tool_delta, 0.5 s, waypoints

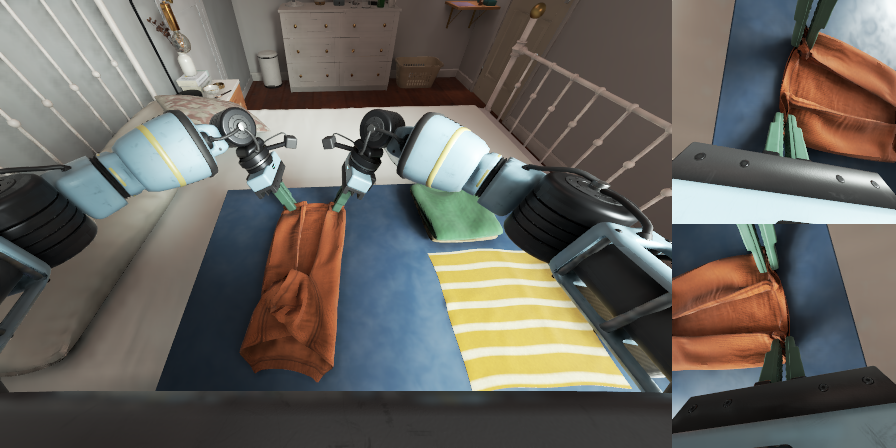R 3 415 392, -43 89 -13, 0 14 99, 6. L -115 415 394, 43 89 -13, 0 -15 -99, 5. Base. Head 0 52. Camera 1233, 0 78 62, 100 0 0

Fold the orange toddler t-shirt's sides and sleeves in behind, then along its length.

R506495483500500501497 L506504482500500500497 B500500500 E499500
